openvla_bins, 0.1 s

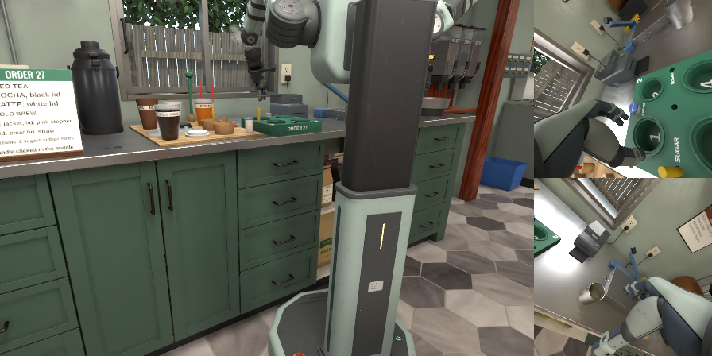R 475 -538 1356, -1 95 30, -24 -29 93, 81, tips 13 -10 103, 18 89 104, 3 90 105, -11 90 102. L -24 -352 1380, 0 95 32, -20 31 -93, 49, tips 12 -9 104, 20 -70 105, 5 -70 106, -8 -33 55. Base. Camera 1131, 1 -95 -30

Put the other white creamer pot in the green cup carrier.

128 128 128 128 128 128 255 128 128 128 128 128 128 128 128 128 128 128 128 124 133 113 128 140 132 153 128 128 128 128 128 128 128 128 128 128 128 128 128 128 128
